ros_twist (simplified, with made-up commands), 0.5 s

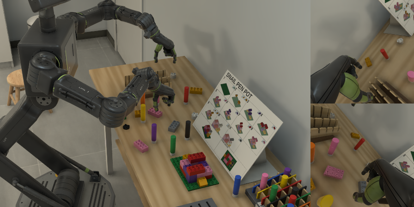R 498 6 93, 1 -1 -100, 78 63 0, 35, tips 15 12 125, 15 81 125, 7 44 74, -10 40 66, -22 39 59. L 500 281 182, -1 0 -100, -100 1 1, 50, tips 15 -3 125, 15 -92 125, 7 -44 74, -10 -41 66, -21 -39 60. Base. Camera 511 -1603 1143, -3 84 -54, 100 4 2

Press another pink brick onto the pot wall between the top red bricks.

right_twist: {linear: {x: -0.038, y: 0.106, z: -0.054}, angular: {x: -0.01, y: 0.00, z: 0.50}}
right_gripper: {position: 0.036}
right_thumb: {thumb_x: 0.000, thumb_y: 0.000, thumb_z: 0.000}
right_index: {index_x: 0.000, index_y: 0.000, index_z: 0.000}
right_middle: {middle_x: 0.000, middle_y: 0.000, middle_z: 0.000}
right_ring: {ring_x: 0.000, ring_y: 0.000, ring_z: 0.000}
right_little: {little_x: 0.000, little_y: 0.000, little_z: 0.000}
left_twist: {linear: {x: 0.000, y: 0.000, z: 0.000}, angular: {x: 0.00, y: 0.00, z: 0.00}}
left_gripper: {position: 0.050}
left_thumb: {thumb_x: 0.000, thumb_y: 0.000, thumb_z: 0.000}
left_index: {index_x: 0.000, index_y: 0.000, index_z: 0.000}
left_middle: {middle_x: 0.000, middle_y: 0.000, middle_z: 0.000}
left_ring: {ring_x: 0.000, ring_y: 0.000, ring_z: 0.000}
left_little: {little_x: 0.000, little_y: 0.000, little_z: 0.000}
cmd_vel: {linear: {x: 0.000, y: 0.000}, angular: {z: 0.000}}
